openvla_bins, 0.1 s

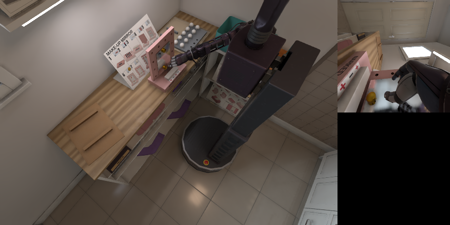R 18 -310 1125, -74 6 67, -56 50 -66, 20, tips 12 16 104, 12 61 105, 5 36 62, -9 34 55, -18 33 50. Base. Camera 1817, -4 -43 -90

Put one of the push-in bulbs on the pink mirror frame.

128 128 128 128 128 128 68 128 126 128 129 131 128 128 128 131 128 128 128 128 128 128 128 128 128
